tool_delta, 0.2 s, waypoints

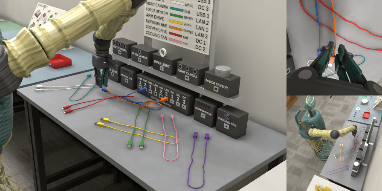R -195 674 1723, -6 100 8, -83 0 -56, 15. Camera 751, 1 39 92, 100 -1 0

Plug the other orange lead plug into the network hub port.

R494489499503500528485
